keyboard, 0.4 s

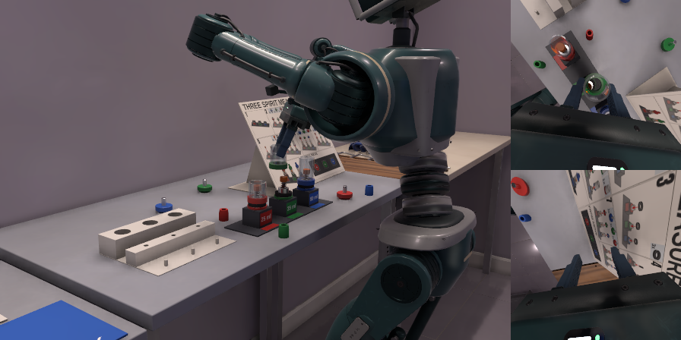R 209 189 1678, 1 100 0, -80 1 60, 54. L 63 240 1277, -38 92 -5, -13 0 99, 41. Base. Camera 406, 0 22 98, 100 0 0

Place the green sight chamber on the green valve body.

L> d10 f8 s7 x9
